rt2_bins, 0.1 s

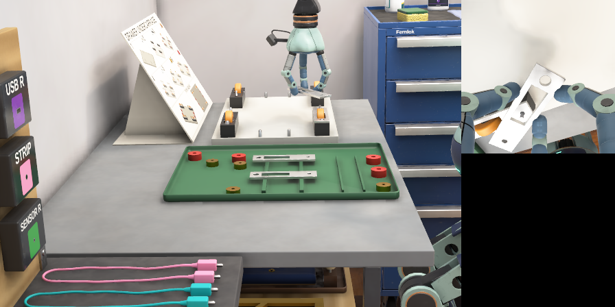R 396 -7 858, 1 1 -100, -73 -68 -2, 40, tips 0 -31 147, 22 15 145, -22 15 146. Base. Camera 208 1843 1238, 19 -94 -28, -98 -19 -4

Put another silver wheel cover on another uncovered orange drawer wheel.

0 126 106 128 128 127 111 209 128 128 128 128 128 128 128 128 128 128 128 128
